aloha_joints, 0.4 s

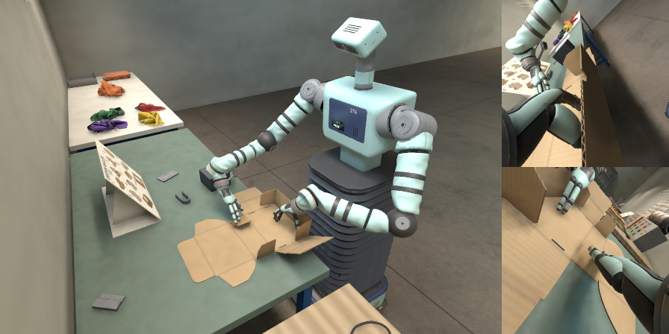R joints 41 22 -16 60 93 -93 -46, 529 -166 788, 0 0 -100, 11 99 0, 26, tips 46 87 63, 22 120 81, 4 131 83. L joints 28 29 -49 107 61 -70 11, 367 21 794, 1 -1 -100, -39 92 -1, 77, tips 13 5 105, 18 -85 106, 4 -84 105. Torso joints 283. Base. Camera 908 751 1576, -41 -77 -50, -87 49 -4
[0.481, 0.513, -0.861, 1.876, 1.058, -1.228, 0.195, 0.95, 0.013, 0.005, 0.105, 0.018, -0.085, 0.106, 0.004, -0.084, 0.105, 0.709, 0.381, -0.283, 1.049, 1.623, -1.630, -0.800, 0.32, 0.046, 0.087, 0.063, 0.022, 0.120, 0.081, 0.004, 0.131, 0.083, 0.283, 0.000, 0.000, 0.000]

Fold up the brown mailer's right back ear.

[0.484, 0.510, -0.864, 1.863, 1.062, -1.229, 0.190, 0.96, 0.013, 0.005, 0.105, 0.018, -0.085, 0.106, 0.003, -0.085, 0.105, 0.684, 0.476, -0.207, 1.116, 1.729, -1.760, -0.749, 0.32, 0.046, 0.087, 0.063, 0.022, 0.121, 0.081, 0.003, 0.129, 0.086, 0.283, 0.000, 0.000, 0.000]
